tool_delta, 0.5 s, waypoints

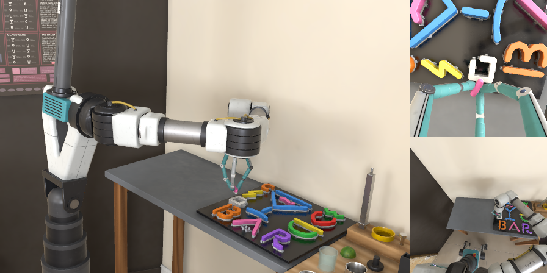R 140 767 1685, 1 100 1, -94 1 -35, 7, tips 0 -13 199, 4 6 197, -6 6 197. Base. Camera 833, 2 32 95, 100 -5 0

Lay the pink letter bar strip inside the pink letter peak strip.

R661534501499501465499t500518493i486487492m514489493 B500500500
